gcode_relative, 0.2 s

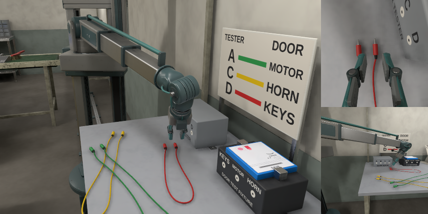R 676 486 66, -48 -7 -88, -15 99 0, 28. Base. Camera 1536 464 487, -94 -4 -35, -4 100 0

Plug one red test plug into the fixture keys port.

G91 G1 X0.6 Y0.9 Z-2.6 A-0.1 B0.5 C0.0 S28.1
